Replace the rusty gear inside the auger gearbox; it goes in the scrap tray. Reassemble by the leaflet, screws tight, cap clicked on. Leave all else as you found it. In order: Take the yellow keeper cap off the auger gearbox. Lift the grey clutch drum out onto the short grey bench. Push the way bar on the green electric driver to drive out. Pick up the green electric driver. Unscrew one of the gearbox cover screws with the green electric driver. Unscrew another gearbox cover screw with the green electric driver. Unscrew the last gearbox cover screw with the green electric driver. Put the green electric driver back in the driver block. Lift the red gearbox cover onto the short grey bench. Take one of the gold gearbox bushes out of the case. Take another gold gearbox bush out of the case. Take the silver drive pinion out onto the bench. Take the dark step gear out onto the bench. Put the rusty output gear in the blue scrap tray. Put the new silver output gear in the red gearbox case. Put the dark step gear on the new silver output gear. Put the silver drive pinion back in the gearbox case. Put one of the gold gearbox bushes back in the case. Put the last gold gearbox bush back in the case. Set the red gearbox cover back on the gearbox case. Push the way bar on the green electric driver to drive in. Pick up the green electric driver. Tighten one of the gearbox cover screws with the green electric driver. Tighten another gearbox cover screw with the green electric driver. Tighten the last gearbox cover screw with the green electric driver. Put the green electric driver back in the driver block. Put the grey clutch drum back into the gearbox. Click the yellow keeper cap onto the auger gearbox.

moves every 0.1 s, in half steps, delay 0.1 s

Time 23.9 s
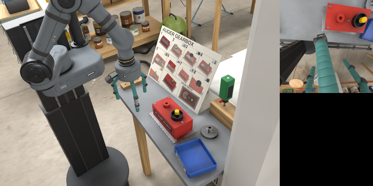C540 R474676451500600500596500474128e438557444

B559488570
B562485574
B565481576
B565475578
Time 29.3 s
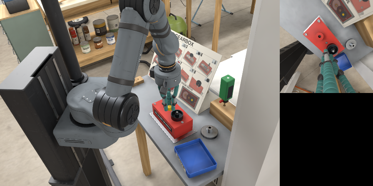C540 R509680440501600500589500546019e494557411

R412548541
R419552551
R439544547502500502500
R467524528
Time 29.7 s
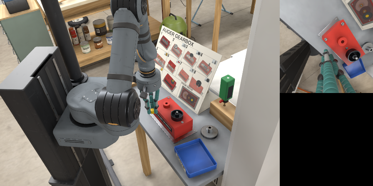C540 R491691449501600499589500546019e486562424

hold
hold
R502500500
R502500498
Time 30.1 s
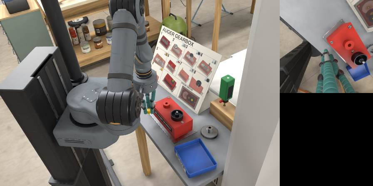C540 R488692451500600500589500546019e484565427

R515502479
R530508454
R536518430
R532528418
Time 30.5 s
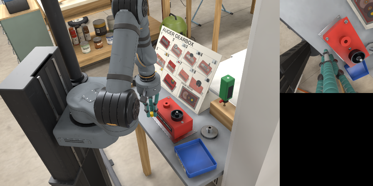C540 R491693447500600500589500546019e486565425

R518538435
R508546460
R501550482
R498548496e518542531
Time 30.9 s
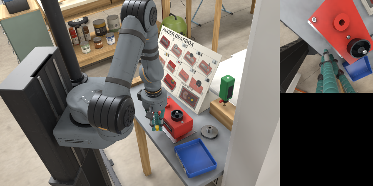C540 R496703432500600500589500546019e492570423

R498536500e518532531
R500520500e509518522
R500508500e502508508
Re500502502
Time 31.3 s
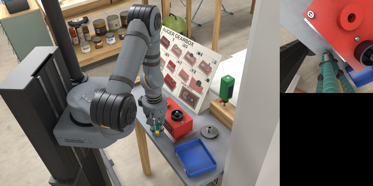C540 R496709432500600500589500546019e495577428

hold
R500502500
R500502500500500500540
R500500500500500500540
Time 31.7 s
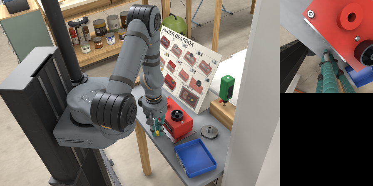C540 R496709432500600500589500546018e495577429

R500498500500500500540
R500494500500500500540
R500490500500500500535
R500474500
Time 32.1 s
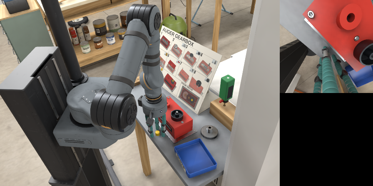C540 R496709432500600500589500546046e495577428

R500454500
R500432502
R502422500
R508428502
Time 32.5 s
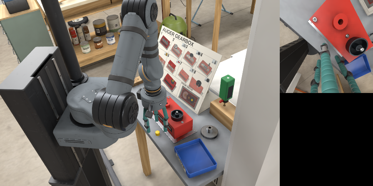C540 R496697432500600501589499546068e493567423

R512440503
R531454508e522458495
R559468517e534482494
R580482526e533502484
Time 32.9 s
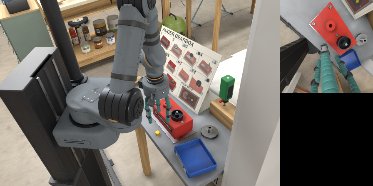C540 R501685433500600501589500546068e492556416

R585488519
R569504514
R549524513
R527534511
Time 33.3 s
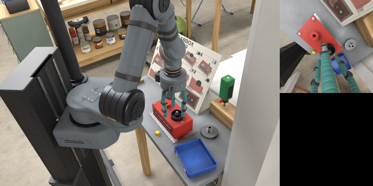C540 R517684438499600500589501546068e501557415

R510532503
R502522498
hold
R500500502500500500500
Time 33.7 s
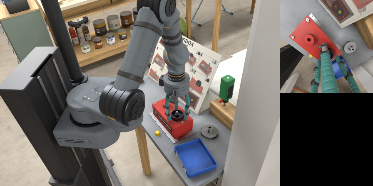C540 R519690438500600500589500546068e505562419

hold
R500500500500500500460
R500500500500500500460
R500500500500500500460
